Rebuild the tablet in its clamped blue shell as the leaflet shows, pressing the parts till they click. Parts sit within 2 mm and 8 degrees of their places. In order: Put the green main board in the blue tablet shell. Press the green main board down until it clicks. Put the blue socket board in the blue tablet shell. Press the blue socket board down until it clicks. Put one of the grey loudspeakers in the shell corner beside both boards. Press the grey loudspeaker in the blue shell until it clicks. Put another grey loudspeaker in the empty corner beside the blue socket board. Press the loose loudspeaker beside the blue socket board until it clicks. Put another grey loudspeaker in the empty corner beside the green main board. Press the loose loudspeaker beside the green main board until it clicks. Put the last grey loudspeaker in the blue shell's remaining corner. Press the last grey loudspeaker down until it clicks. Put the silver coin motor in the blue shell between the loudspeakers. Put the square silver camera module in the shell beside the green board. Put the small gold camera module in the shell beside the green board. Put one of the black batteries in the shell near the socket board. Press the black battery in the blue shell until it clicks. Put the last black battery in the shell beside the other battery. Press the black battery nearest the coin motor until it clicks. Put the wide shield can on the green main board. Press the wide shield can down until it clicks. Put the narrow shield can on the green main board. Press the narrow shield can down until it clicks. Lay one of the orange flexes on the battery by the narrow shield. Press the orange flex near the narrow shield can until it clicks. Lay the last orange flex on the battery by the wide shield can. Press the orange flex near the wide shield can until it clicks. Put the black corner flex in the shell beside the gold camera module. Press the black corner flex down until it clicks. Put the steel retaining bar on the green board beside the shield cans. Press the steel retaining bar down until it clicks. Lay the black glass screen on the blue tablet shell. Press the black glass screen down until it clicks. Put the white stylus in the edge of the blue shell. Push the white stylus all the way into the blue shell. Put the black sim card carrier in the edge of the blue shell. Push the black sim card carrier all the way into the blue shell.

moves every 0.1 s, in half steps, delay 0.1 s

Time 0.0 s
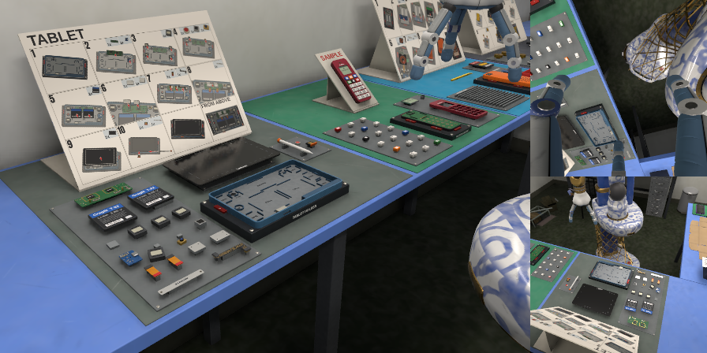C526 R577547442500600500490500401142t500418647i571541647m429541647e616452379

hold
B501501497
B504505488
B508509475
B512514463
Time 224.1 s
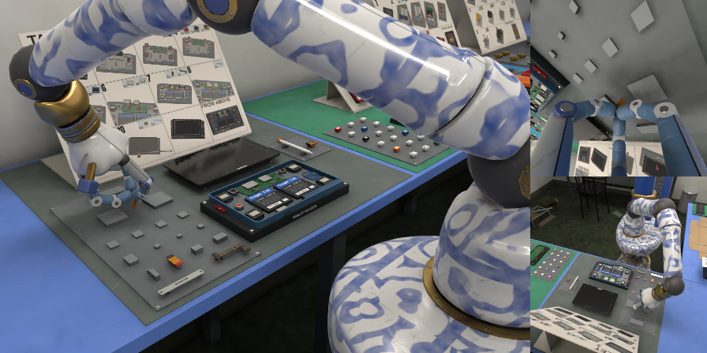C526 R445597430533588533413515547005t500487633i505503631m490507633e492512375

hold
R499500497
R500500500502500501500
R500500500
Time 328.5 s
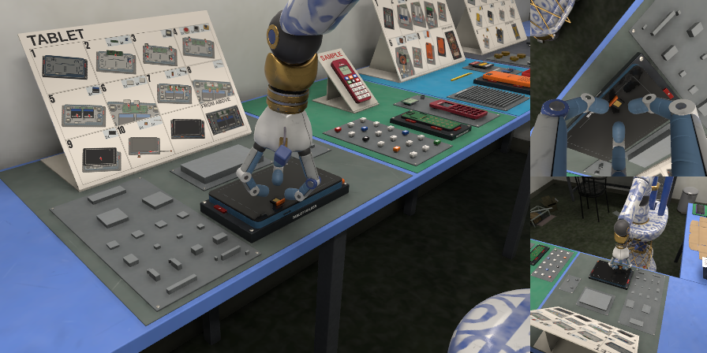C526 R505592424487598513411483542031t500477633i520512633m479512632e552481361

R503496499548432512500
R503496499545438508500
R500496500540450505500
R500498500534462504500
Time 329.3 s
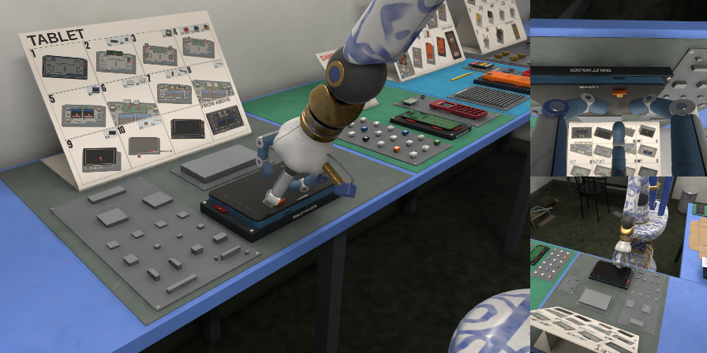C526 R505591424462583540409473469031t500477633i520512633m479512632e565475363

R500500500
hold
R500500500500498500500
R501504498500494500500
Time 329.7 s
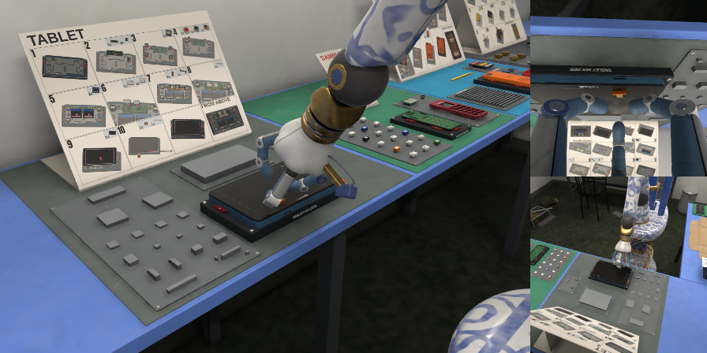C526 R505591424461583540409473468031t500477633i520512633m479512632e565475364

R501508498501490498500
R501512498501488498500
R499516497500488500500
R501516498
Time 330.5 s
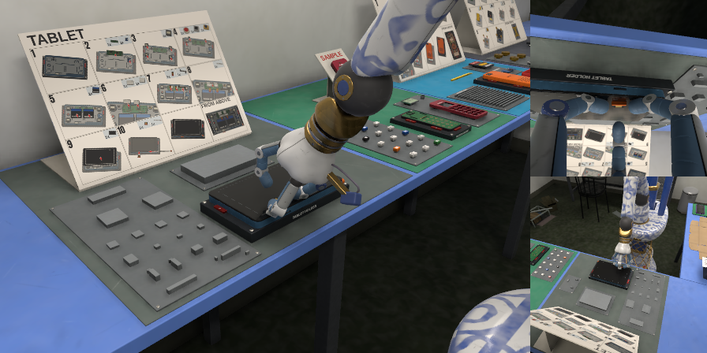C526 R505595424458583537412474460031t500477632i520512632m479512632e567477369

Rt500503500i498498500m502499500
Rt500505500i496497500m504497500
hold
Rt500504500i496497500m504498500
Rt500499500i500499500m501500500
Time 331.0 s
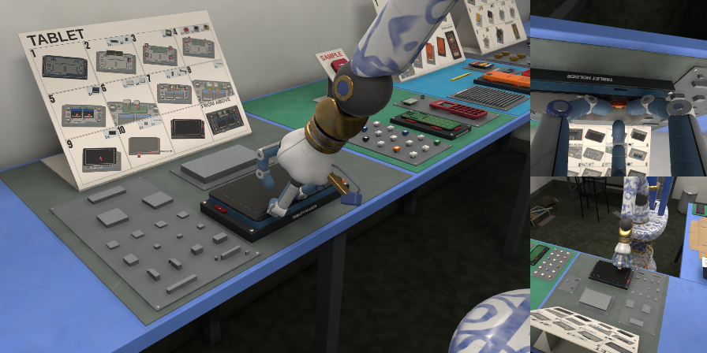C526 R505595424458583537412474460023t500481632i517510633m483510632e567477369

Rt500500499i498498498m502499499
hold
Rt500502499i497497498m502499498
R500504500m502499499
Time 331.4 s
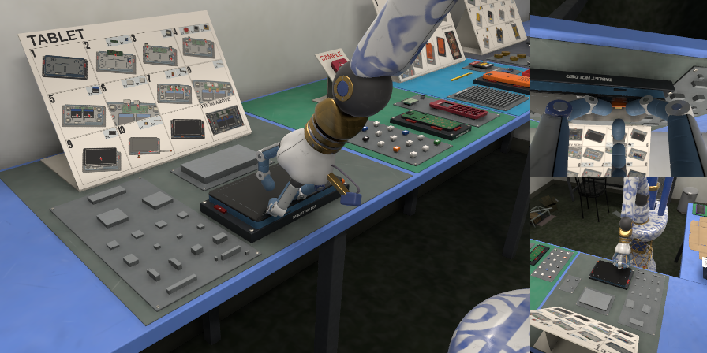C526 R505595424458583537412474460021t500481632i516510632m485509632e567477370

hold
hold
hold
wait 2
R498496499
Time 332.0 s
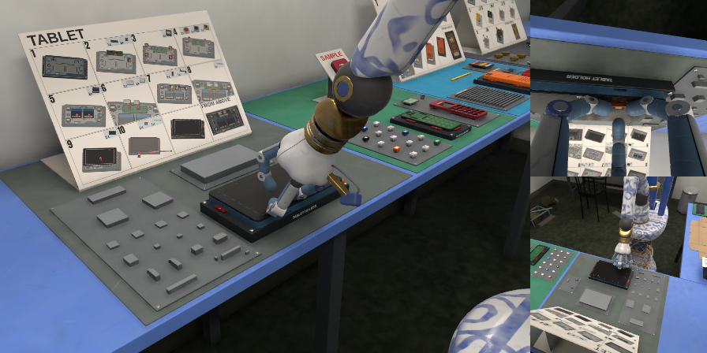C526 R505595424458583537412474460020t500481632i516511632m486508631e567477370

R501490498
R510488489500502500500
R522492480501506498500
R527496471501506498500
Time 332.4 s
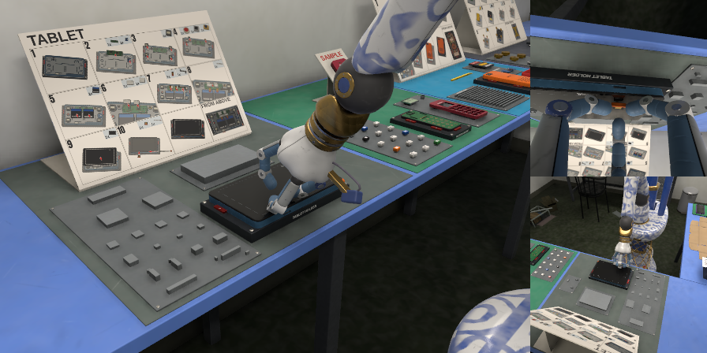C526 R507594422459583537412474461020t500481632i516510632m486508631e568475366

R528500472501506498500
R522510480501506498500
R511522488i499496499
R504524497501502498500
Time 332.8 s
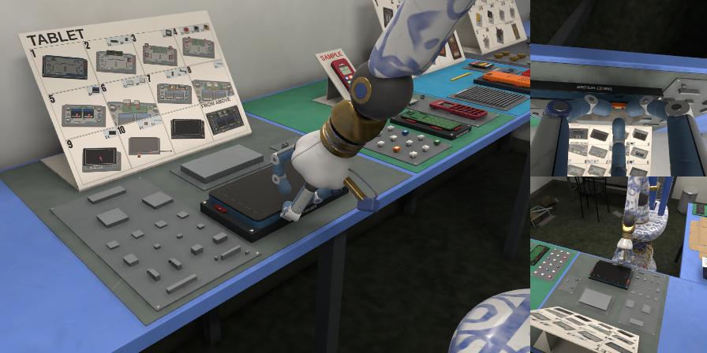C526 R511595417461583540410475464020t500481632i516510632m486508631e567474363

R503522499
hold
R500504500
hold
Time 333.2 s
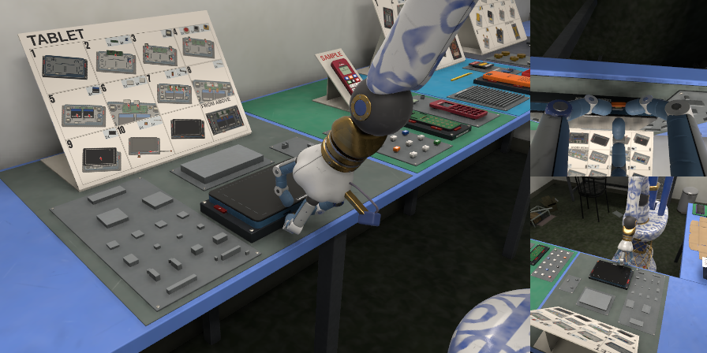C526 R512598417462583540410476465020t500481632i517510633m486508631e565475364

hold
R499500502499502502500
R497500501499504502500
R496498503499506502500
R496498503499506502500
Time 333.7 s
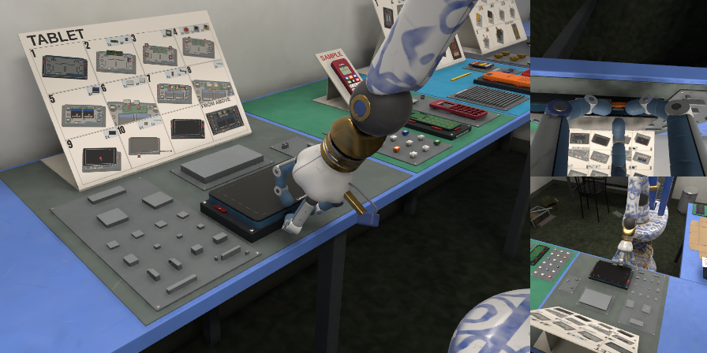C526 R511598417462583540409475466020t500481632i517510633m486508631e565476364

hold
hold
hold
R499500502
R498500504
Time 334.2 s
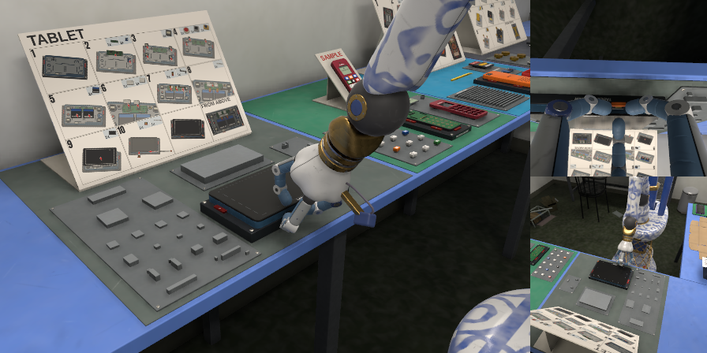C526 R511598418462583541409474469020t500481632i517510633m486508631e564476364

hold
hold
R500498500
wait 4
R499500502
hold
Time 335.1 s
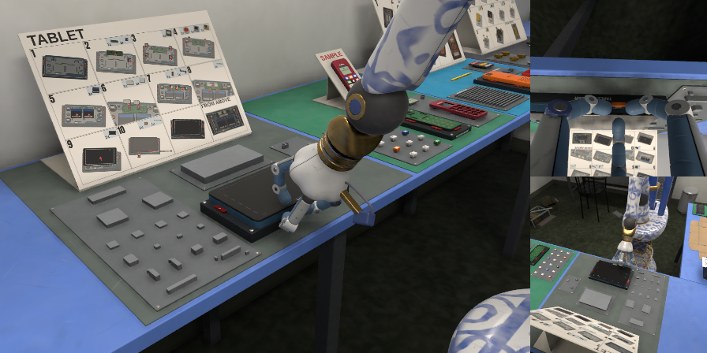C526 R511598418462583541409474469020t500481632i517510633m486508631e564476364

hold
hold
R497500501
R494500503
R493500505
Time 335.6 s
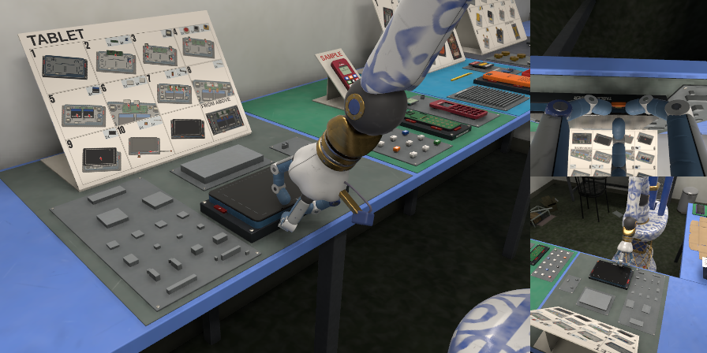C526 R510598419462583541409474469020t500481633i517510633m486508631e564476364

R495500506
hold
Rt500502499i498497498
Rt500501500i499499500
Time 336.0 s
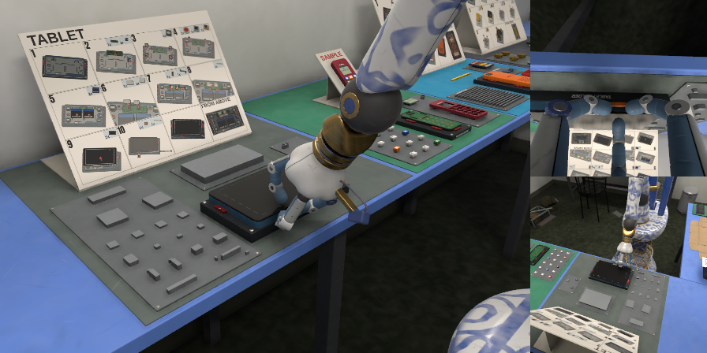C526 R509598419462583541409474469020t500481633i517510633m486508631e563476365

Rt500499500i501500500
Rt500498500i501501500m499501500
Rt500497500i502501500m498501500
Rt500495500i504503500m494503501
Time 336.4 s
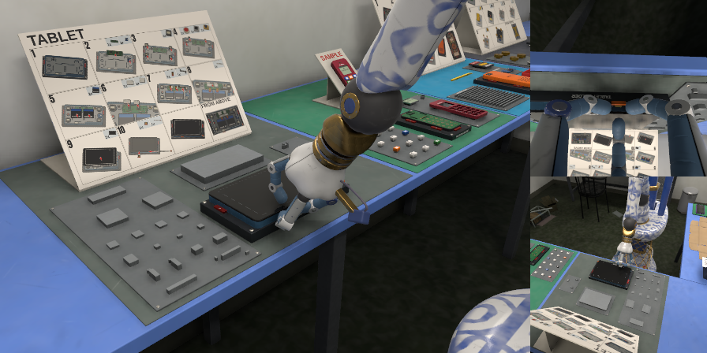C526 R509598419462583541409474469023t500479633i517510633m486509631e563476365

Ri504503500m494503501
Rm494503502
Rm497502501
hold
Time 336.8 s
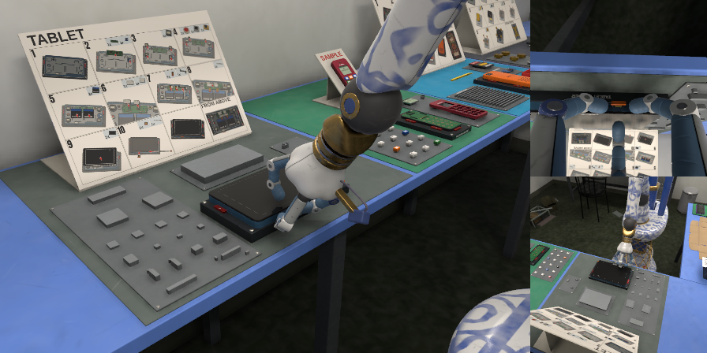C526 R509598419462583541409474469032t500475633i521513633m480512632e563476365

Rm499501500
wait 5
R508498493
R516500486499502502500
R521502491499508502500
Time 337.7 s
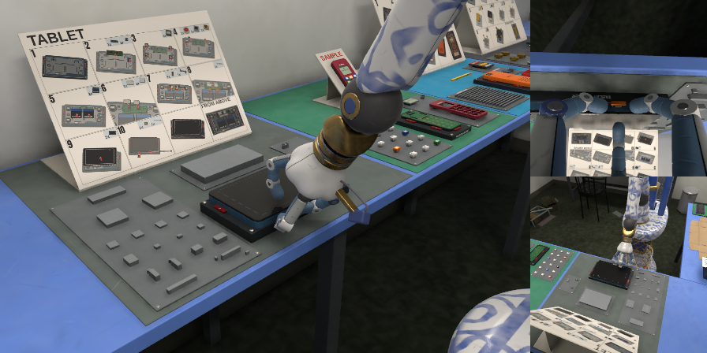C526 R510598418462583541409474469034t500475633i521513633m478513633e565476364

R520502504500516500500
R520504508498520499500
R518504509500520500500
R510504512500514500500
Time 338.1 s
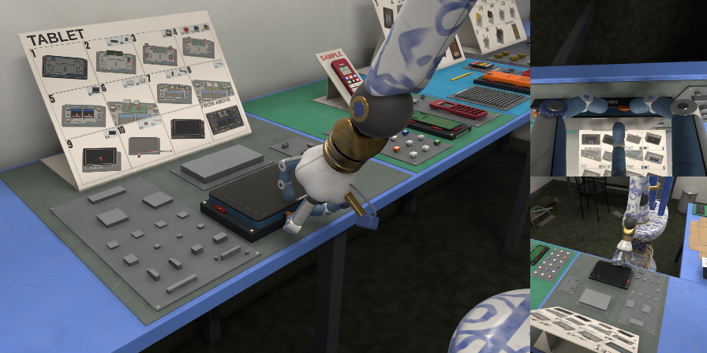C526 R515599419467583544406473479034t500475633i521513633m478513633e562476362

R496502512
R492498511500502500500
R493496510
R493496510
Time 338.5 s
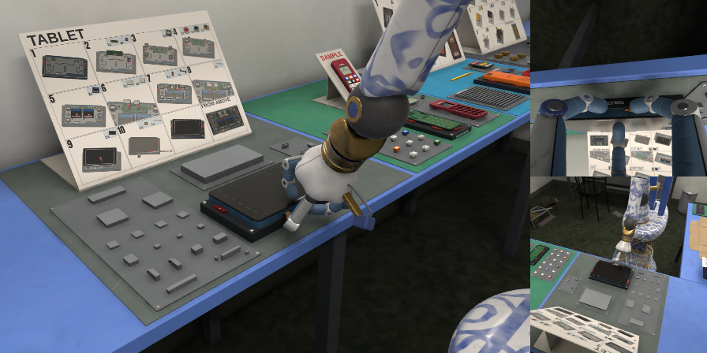C526 R514599421469583546405473484034t500475633i521513633m478513633e561476362

R491498509
R492500507
R492500507
R494500508
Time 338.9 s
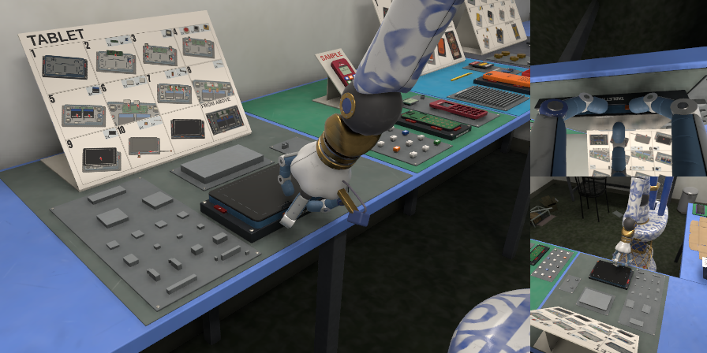C526 R513599423469583546405473483034t500475633i522511632m478513633e560477362

hold
hold
R503500499i498504501
R508496493t500497500i500506501m497501500
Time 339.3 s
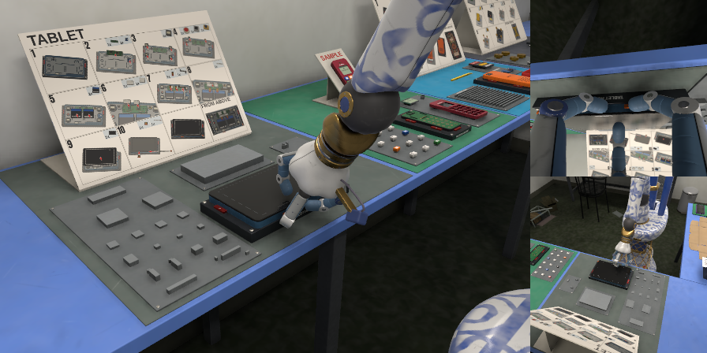C526 R513599423469583546405473483034t500475633i523510632m478513633e560477362

R513488489498500499500t500492501i506509502m492504502
R515476488496498495500t500489506i512510509m488507509
R517460493493496492500t500485513i515508514m488507512
R514448496489494490500t500484512i516507511m485509511
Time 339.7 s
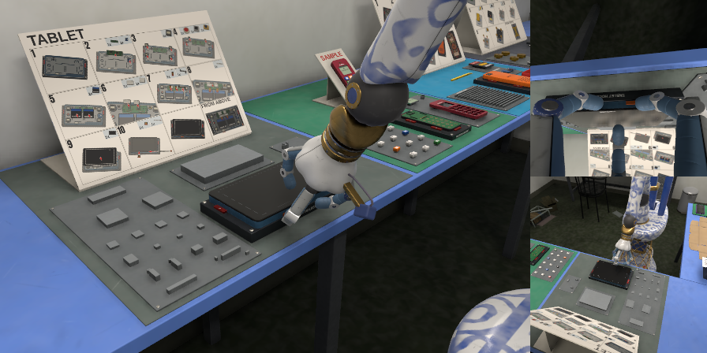C526 R515595421470585544405475483054t500466636i530520638m470517638e562475359

R513442498488494489500t500482508i515507506m484509507
R513442500488494489500t500483503i515507502m483510503e513486457
R513442500488494489500t500482500i516509500m483510501e518488466
R513440500486492488500t500480499i517509500m483510500e523488478
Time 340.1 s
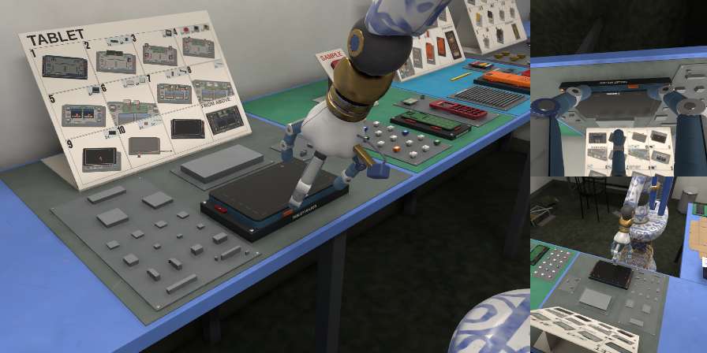C526 R519582420475590534404480480102t500442647i551530647m449530647e567470348

R516440499486492488500t500482500i517509500m484510500e525490486
R516440499488494489500t500482500i515508500m485508500
R512448499489494490500m491505499
R509456500491494491500t500493499
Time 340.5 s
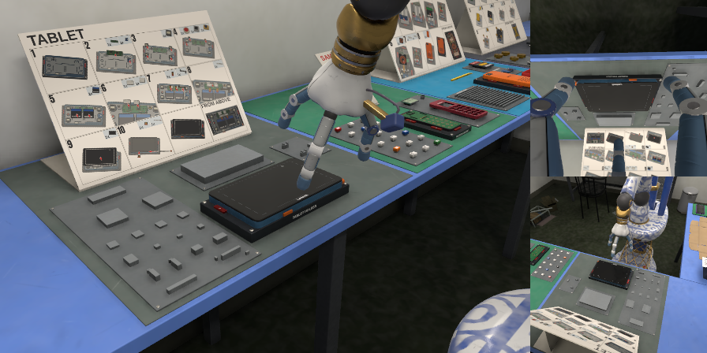C526 R522570419480595525404485477142t500420647i570540647m430540647e573468346

R506468501492496494500t500498500
R504480500
R503492499
hold
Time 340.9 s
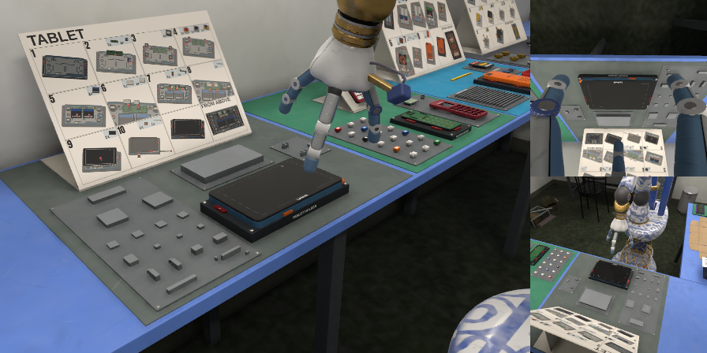C526 R523565419482596521404487476142t500417647i571541647m429541646e574468346

R500500500
hold
hold
hold
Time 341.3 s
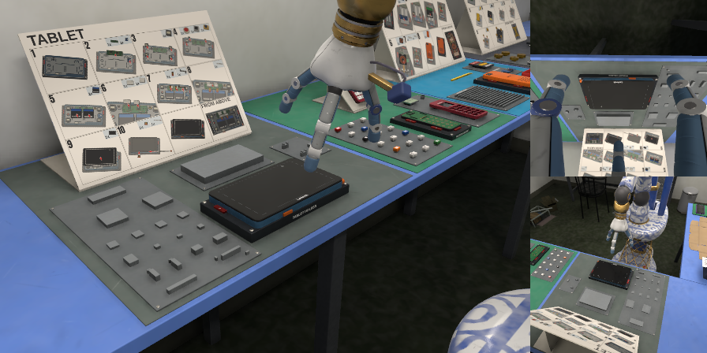C526 R523565419482596521404487476142t500418647i571541647m429541646e574468346

hold
hold
hold
hold
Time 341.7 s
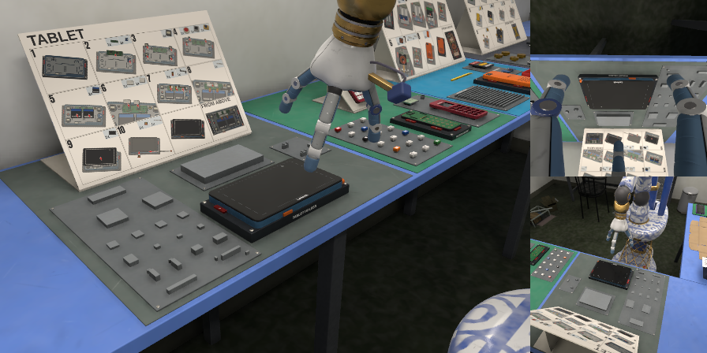C526 R523566419482596521404487476142t500418647i571541647m429541646e574468346

done
